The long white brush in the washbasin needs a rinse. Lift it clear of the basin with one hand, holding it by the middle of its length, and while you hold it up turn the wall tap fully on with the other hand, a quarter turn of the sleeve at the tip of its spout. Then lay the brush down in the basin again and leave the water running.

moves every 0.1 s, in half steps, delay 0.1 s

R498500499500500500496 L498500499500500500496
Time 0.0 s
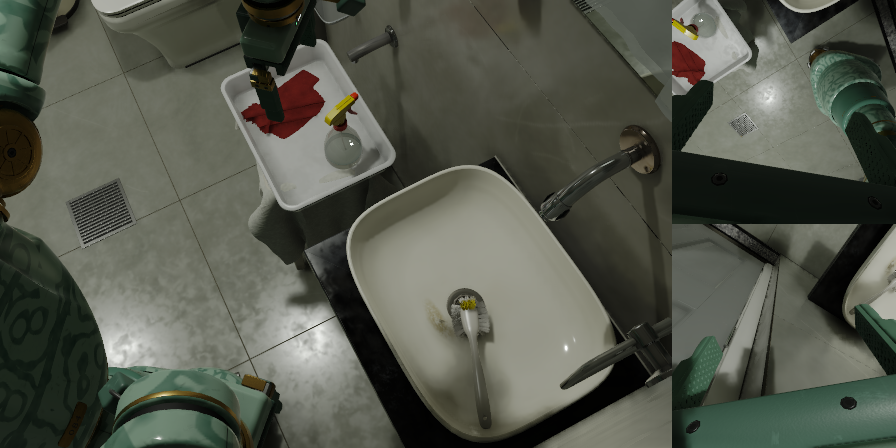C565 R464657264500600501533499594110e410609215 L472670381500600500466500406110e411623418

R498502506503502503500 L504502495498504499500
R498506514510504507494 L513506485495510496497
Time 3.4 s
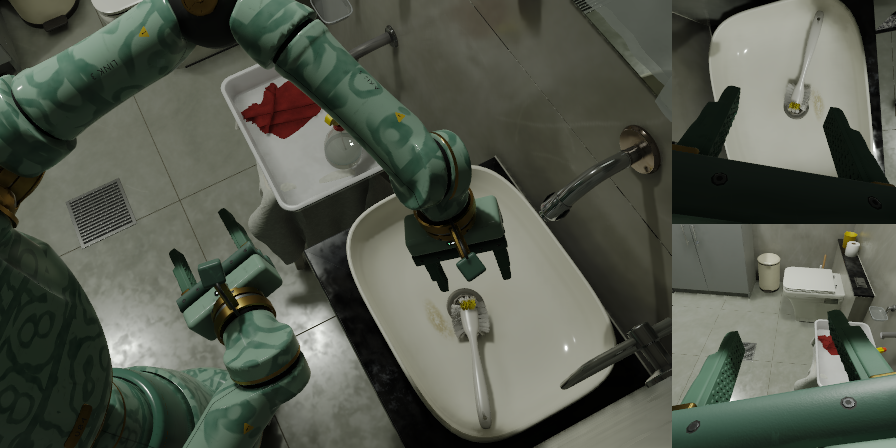C565 R441686336453529584580474554070e422678233 L527707323530592475405529494070e456632377

R500550500502500501500e505552497 L497550501e506544500
R500548500e505552497 L498548499e506544502
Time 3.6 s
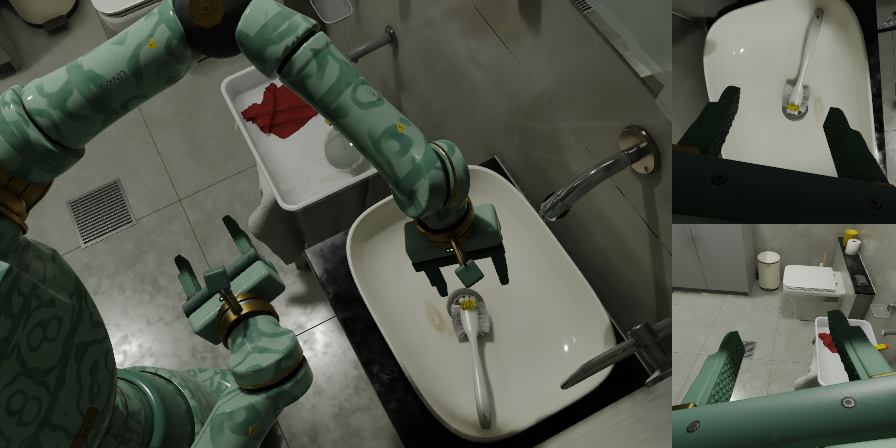C565 R441692336453528584580474553070e422683232 L527713323530592475405529494070e456637377

R498544499e505548497 L500544500e506542502
R498538499e506544495 L500540500e506538502
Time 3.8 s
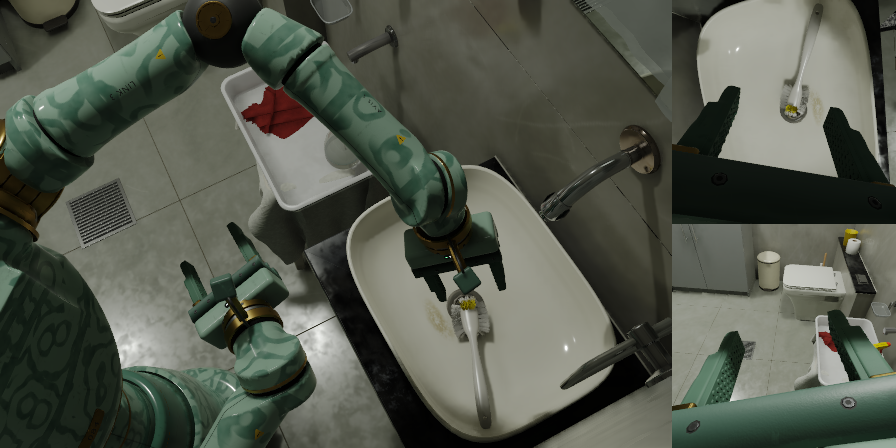C565 R441697336453528584580474553070e423689232 L528718323530592475405529494070e457642378

R498536499e508542496 L498538499e504536501
R498540499e508544496 L498540499499500502500e506538502
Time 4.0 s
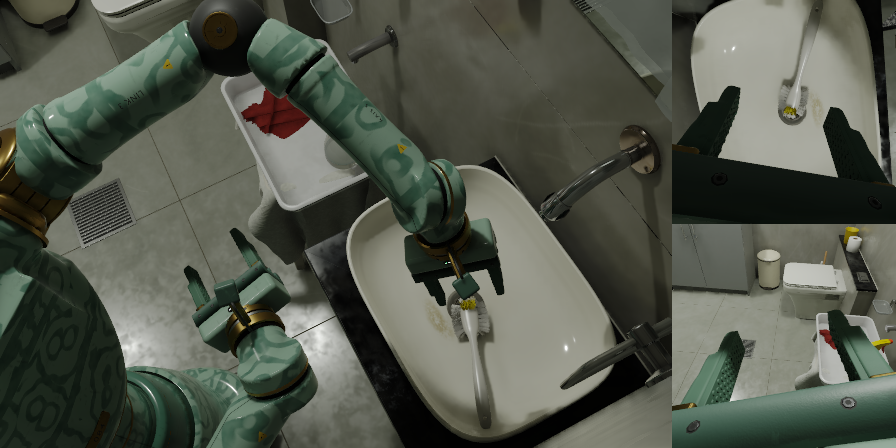C565 R441701336453528584580474553070e423693231 L527723323530592475405529494070e458645378

R500540500e508544496 L500538500e506538502
R500536500e508542496 L500534500e505536504
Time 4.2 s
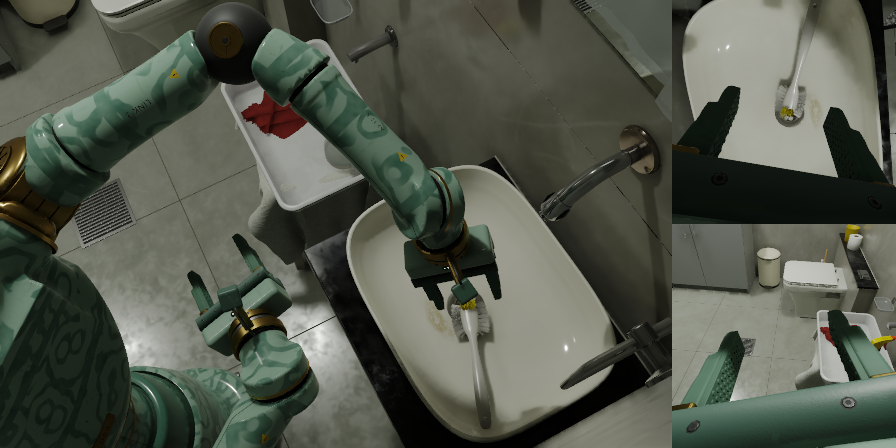C565 R441705336453528584580474553070e424698231 L528727323529592475404529494070e458650378

R498536499e508542496 L497538501e505536504
R498534499e508540496 L500536500e506534502
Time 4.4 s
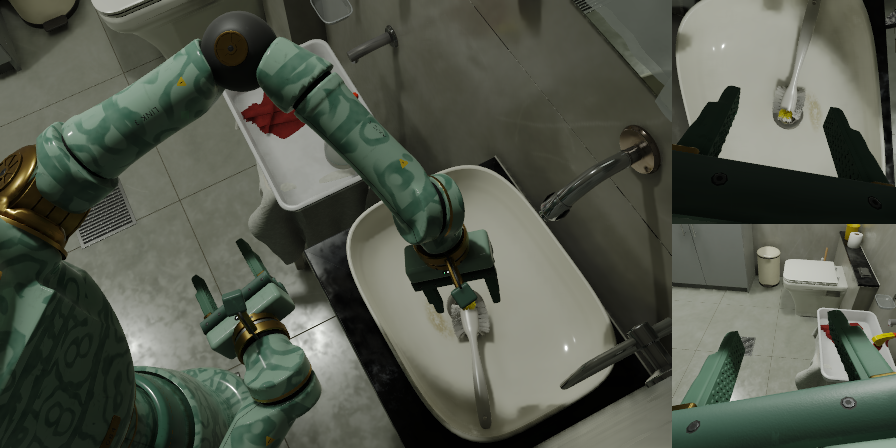C565 R441709336453528584581474553070e425703230 L528731324529592475404528494070e459654379

R500536500e509540497 L498536499e506534502
R500538500e509542497 L498536499502500501500e505536504
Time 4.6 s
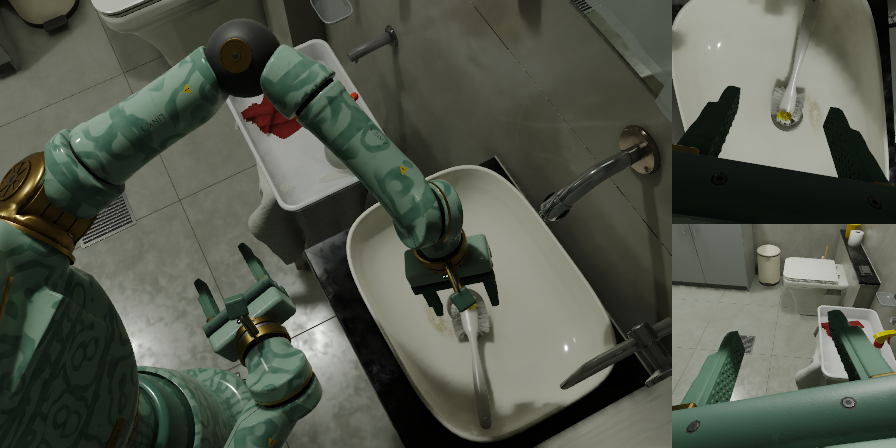C565 R441714336453528584580474553070e426707230 L527735323529592475404529494070e459657379

R500536500e510542495 L500536500e505536504
R498538499e510544495 L500538500e505536504
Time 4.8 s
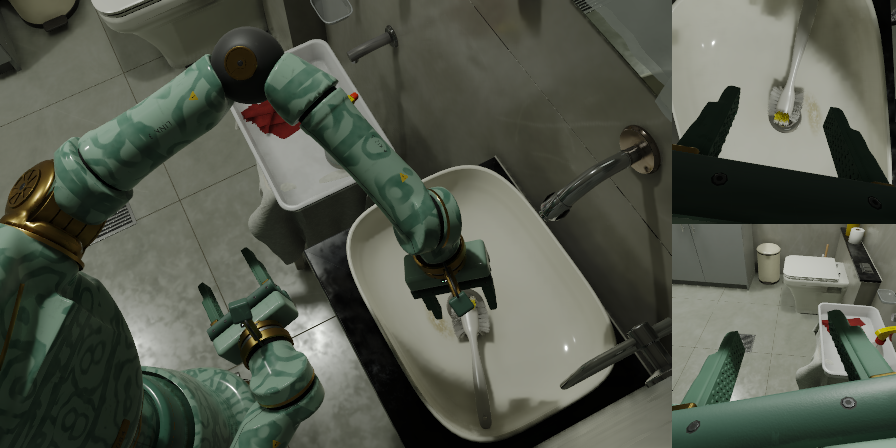C565 R441718336453528584580474553070e427712229 L528739323529593476404528494070e460661379

R498538499e510546495 L498540499e505536504
R498538499e510546495 L500538500e505536506
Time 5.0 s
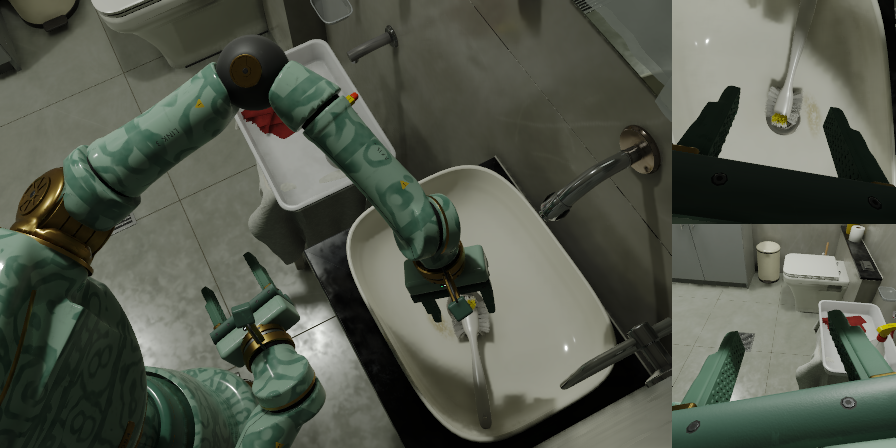C565 R441722336453528584581474553070e428717229 L528744323529593476404528494070e460665380

R498538499e510544495 L500538500e505536506
R500538500e512544495 L498538499e505534506
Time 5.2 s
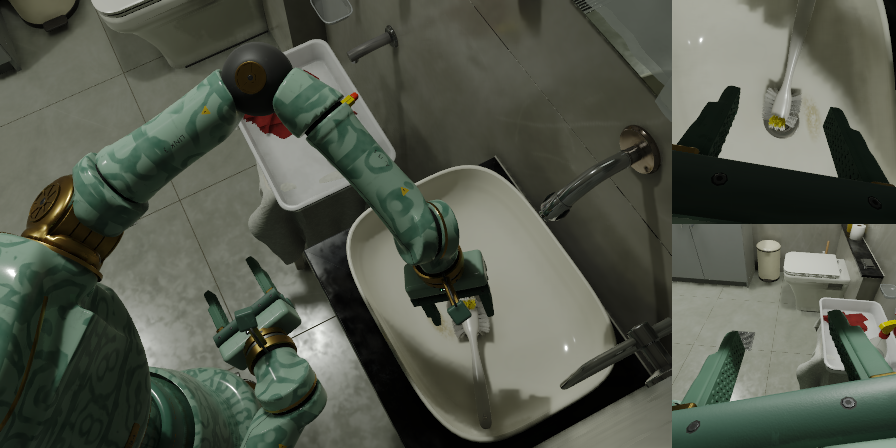C565 R441725335453528584580474553070e428720228 L528747323529593476404528494070e461667380

R500538500e512544495 L498538499e505534506
R498538499e512546495 L499538502e505536506
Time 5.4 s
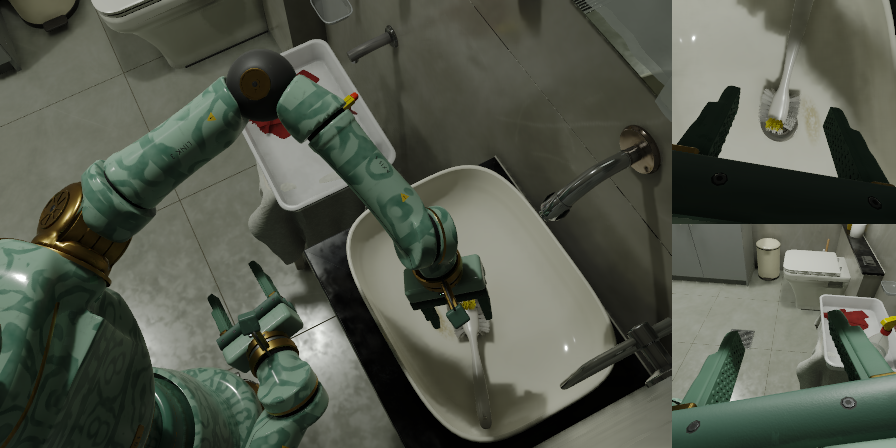C565 R441731335453528584580474553070e430727228 L528753323529593476404529494070e462673381

R498540499e512546495 L497538501e505536506
R497538501e512544495 L498536499e505534506
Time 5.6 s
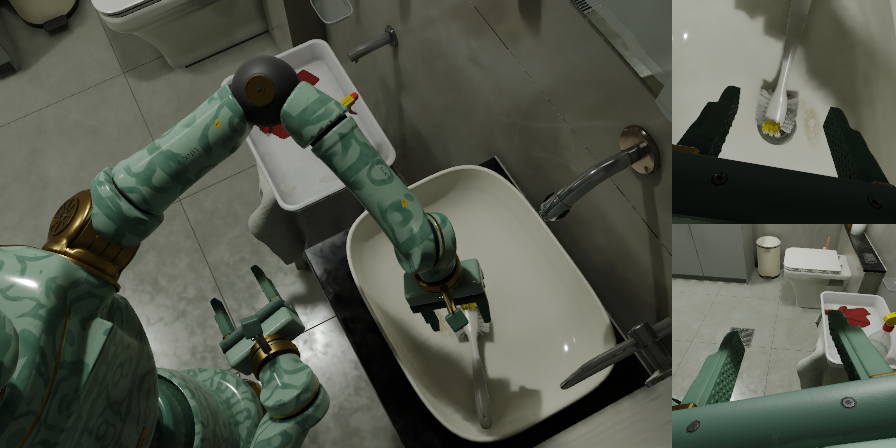C565 R441735335453528584580474553070e431732227 L527757324529593476404528494070e462677381

R497536501e514542496 L498534499e505532506
R498530499e514540494 L498528499e502532507
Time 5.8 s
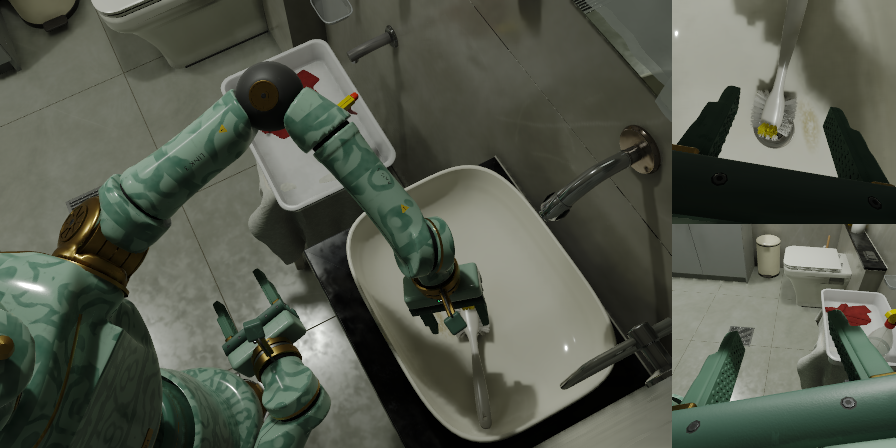C565 R441739336453528584581474553070e433737226 L527761323529593476404529494070e463681382

R498522499e514534496 L498520499e500526506
R497512501e509518499 L499510502499500497500
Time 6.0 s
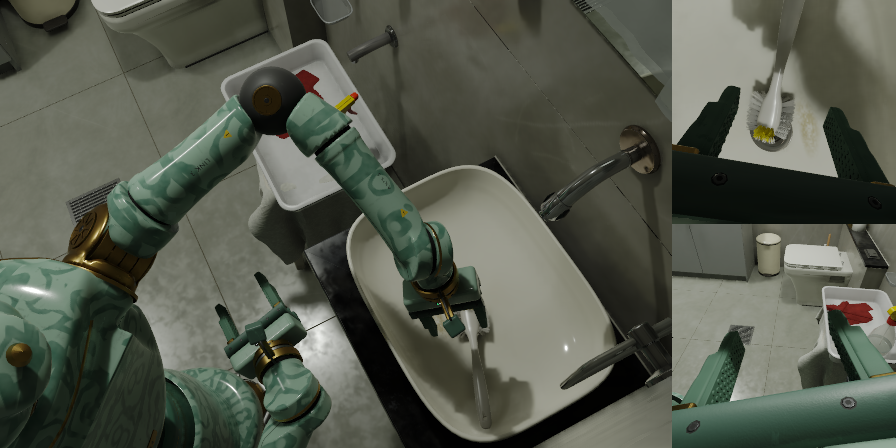C565 R441742336453528584581474553070e434741226 L527763323529593476404528494070e463684383

Re504506501 L497502501
R496500501
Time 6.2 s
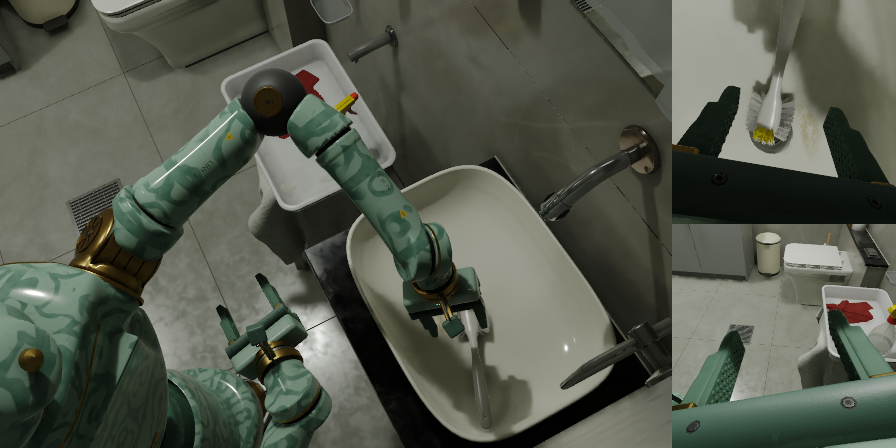C565 R441742336453528584580474553070e435741226 L527763324530592475405530494070e463685383

hold
hold
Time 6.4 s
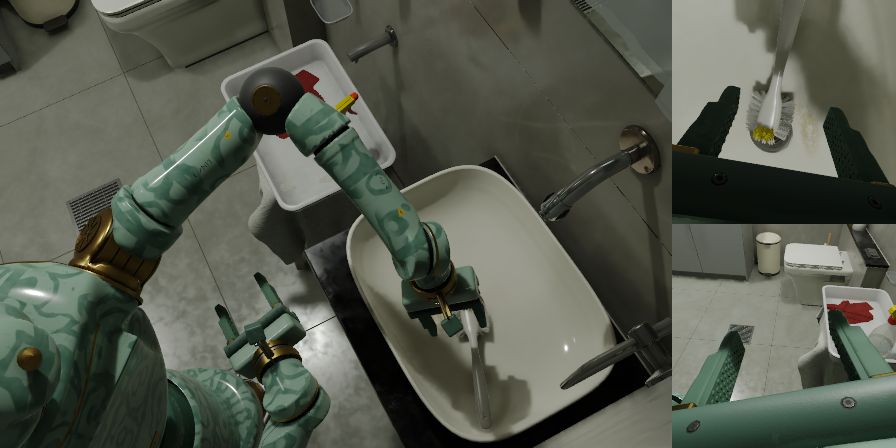C565 R440742336453528584580474553070e435741226 L527763324530592475405529494070e463684383

hold
L508518496500500500495
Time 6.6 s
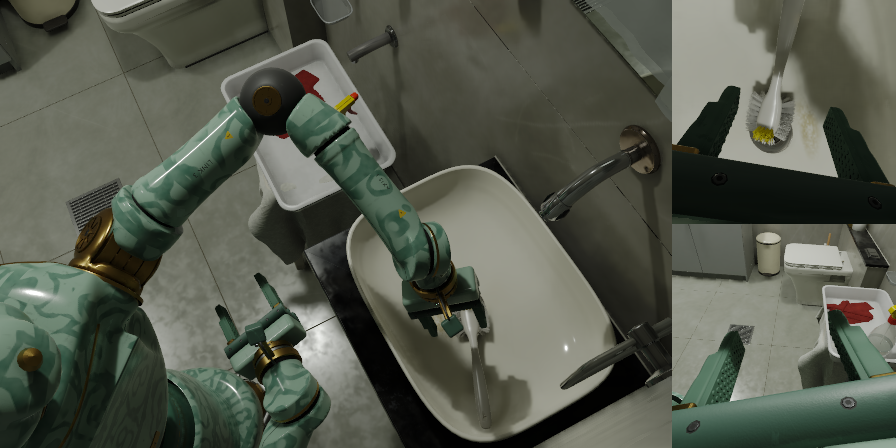C565 R441742336453528584580474553070e435741226 L527764324530592475405529494070e463684383

L516538490502500501490
L523558486
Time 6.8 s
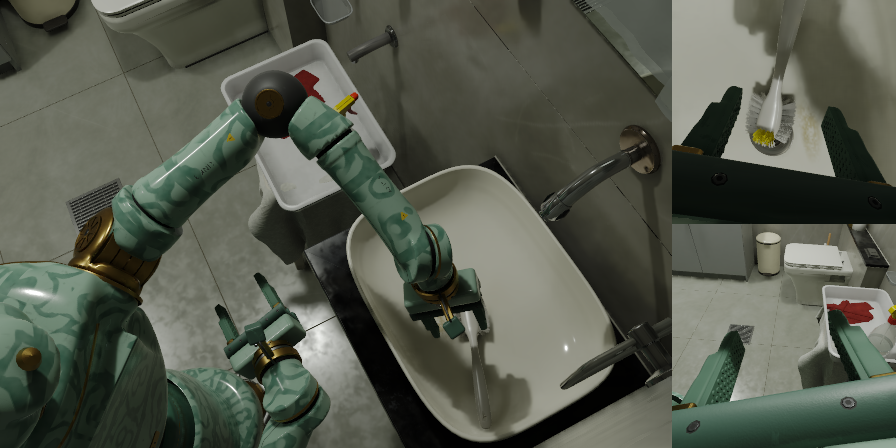C565 R441742336453528584580474553070e435741226 L529768323530592476405529494060e465686381

L528566485500502500495
L523558486
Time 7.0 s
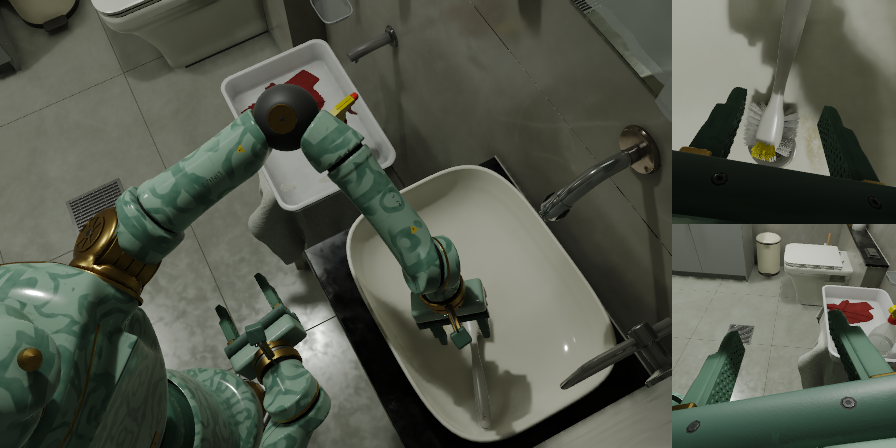C565 R441743336453528584581474553070e435741225 L531773321529593476404529495055e467688379

L516546488500500500495
R498498499 L511534491
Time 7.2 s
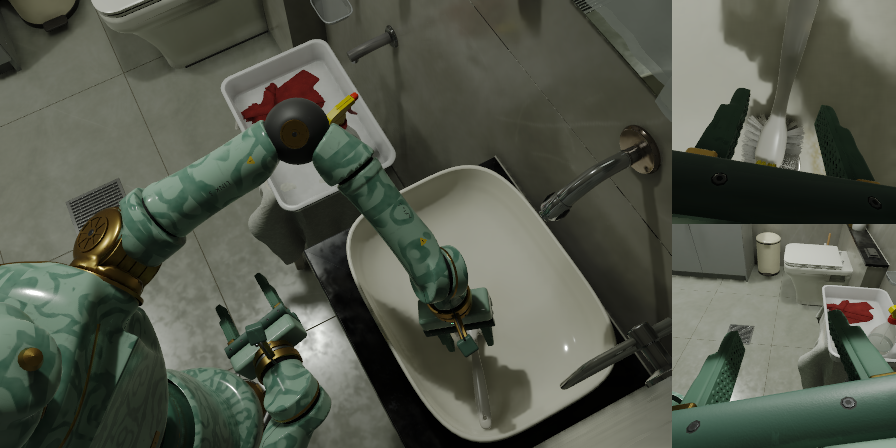C565 R441743336453528584580474553070e435741225 L534780320529593476404529495050e471693374

L509528492501500498495
L506522494
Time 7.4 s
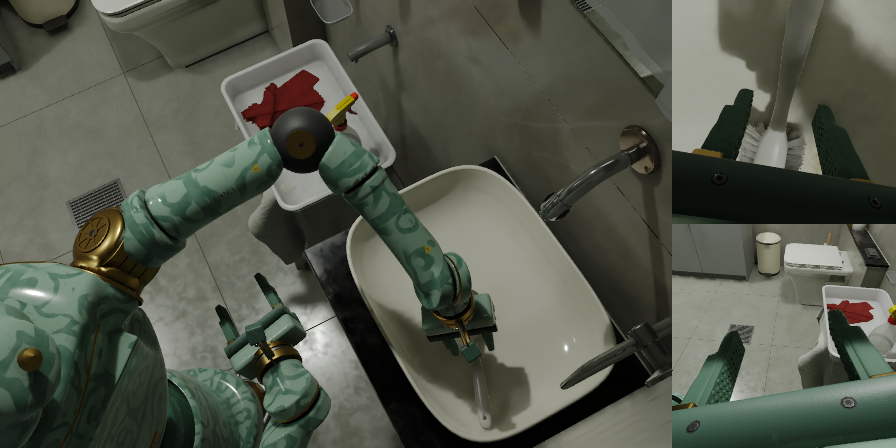C565 R441742336453528584580474553070e435741225 L535783319529593476404529495045e472695372

L504518495498500499495
L504516495
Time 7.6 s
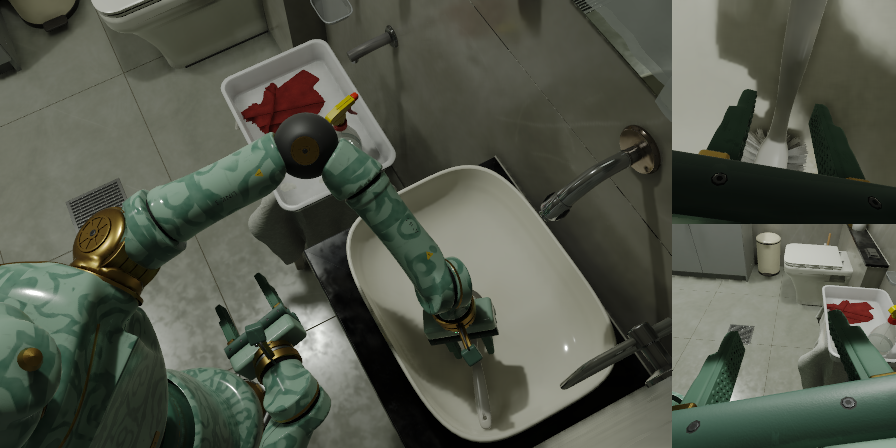C565 R441742336453528584580474553070e435741225 L536786318529592475404529495040e473696372

L505516497500500500500
L503510497
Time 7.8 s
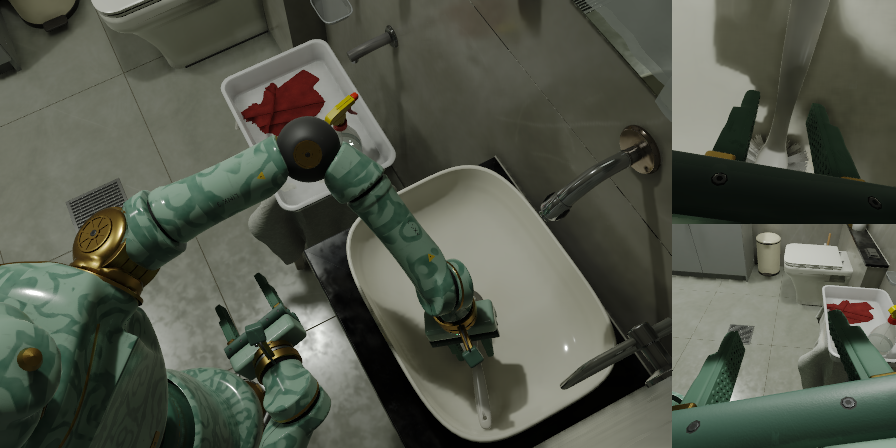C565 R441742336453528584580474553070e435741225 L536787318529592475404529495040e474698371

hold
hold
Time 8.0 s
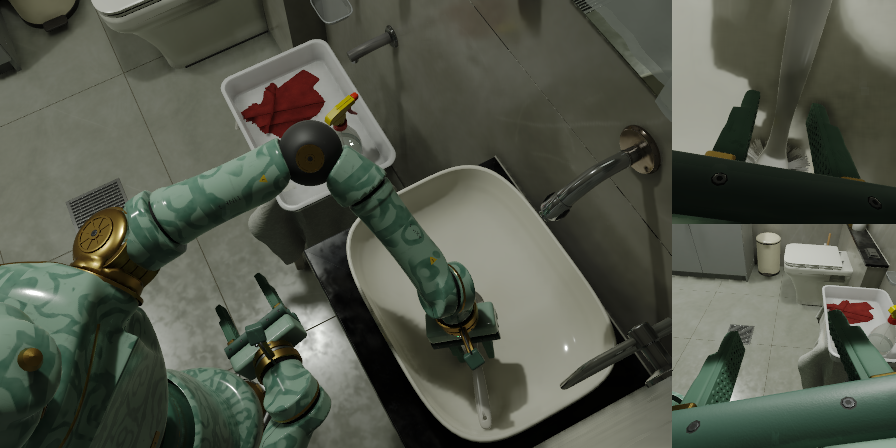C565 R441742336453528584581474553070e435741225 L537788317529592475404529495040e474698370

L497498501500500500460
hold
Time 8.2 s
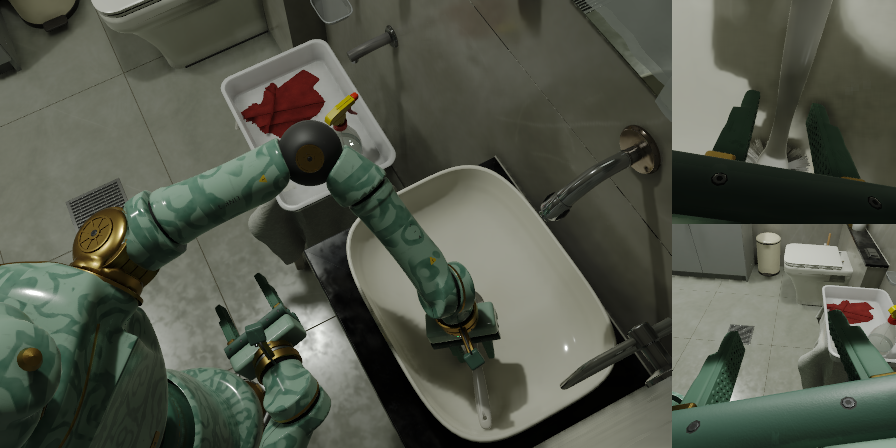C565 R441742336453528584580474553070e435741225 L537788318529592475404529495037e474698370

hold
hold
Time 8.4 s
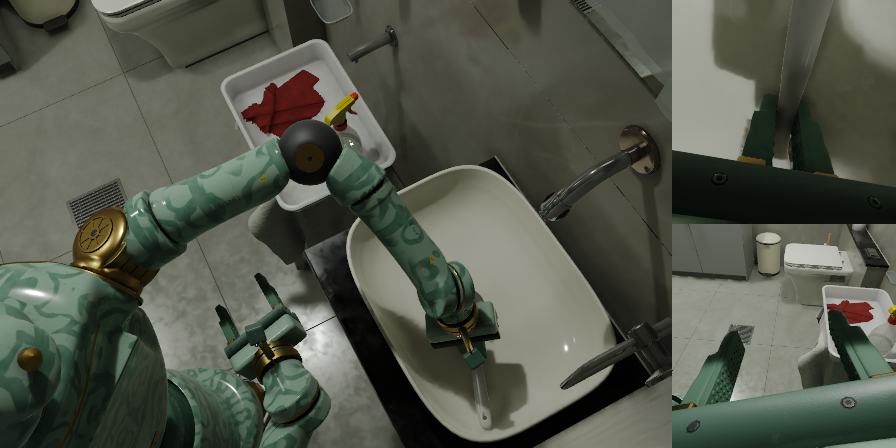C565 R441742336453528584580474553070e435741225 L537788318529592475404529495014e474698370

L500500500
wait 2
R504500501505502506500 L495474503
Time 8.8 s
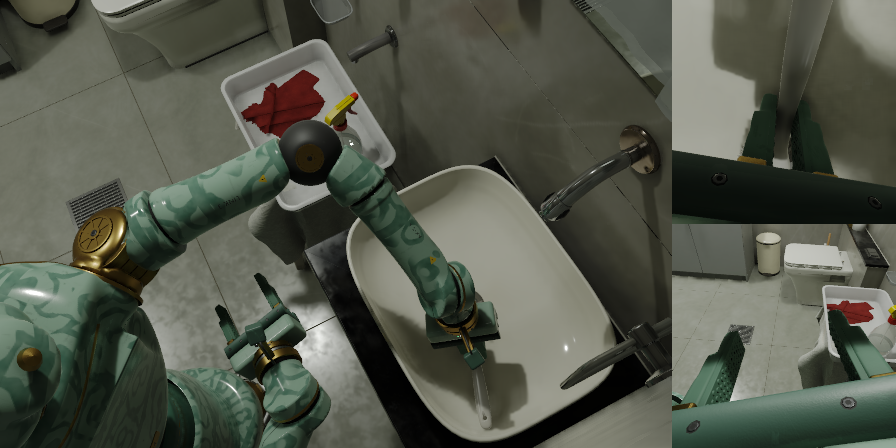C565 R441742336453528584580474553070e435741225 L537788318529592475404529495014e474698370

R508502502511504512497 L489446507498500499500
R513500500517506518500 L478422518489502503500
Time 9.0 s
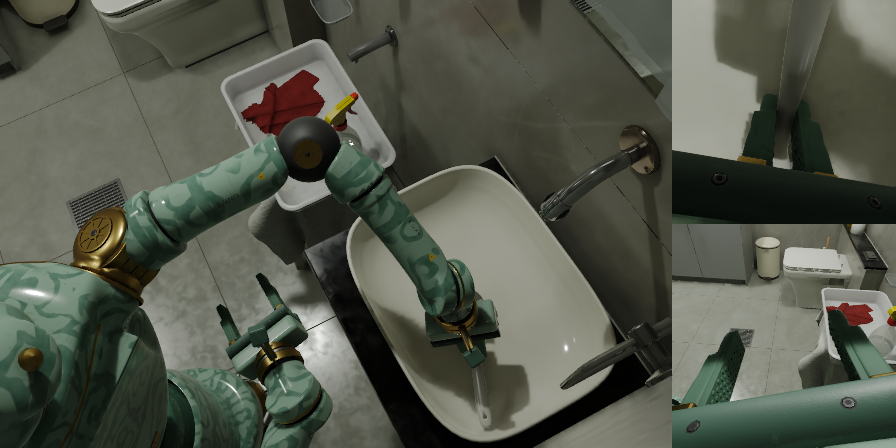C565 R442743336453523586582476551069e434744226 L536782318530592475404529495014e472695373

R520498496522506524496 L467410525479502508500
R528498490523508528500 L456408534469504511500
